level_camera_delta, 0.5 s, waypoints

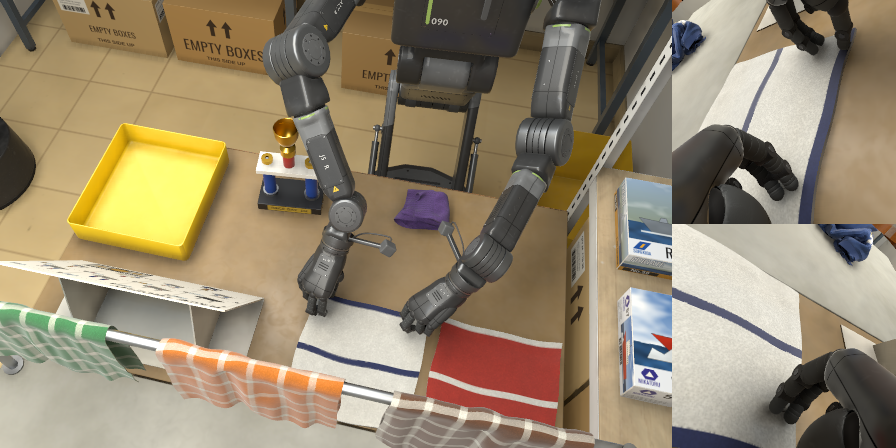R -9 1154 544, -1 100 -2, -51 -2 -86, 28, tips 15 25 124, 24 68 125, 6 68 125, -10 40 66, -22 39 59. L 187 1154 504, -1 100 -1, 89 2 46, 28, tips 15 -25 124, 23 -68 126, 6 -68 126, -10 -40 66, -21 -39 60. Base. Camera 1173, 1 84 54, 100 -1 0

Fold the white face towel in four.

R499503498500500500501t500500500i500500500m500500500r500500500l500500500 L500503499500500500501t500500500i500500500m501499499r500500500l500500500 B500500500
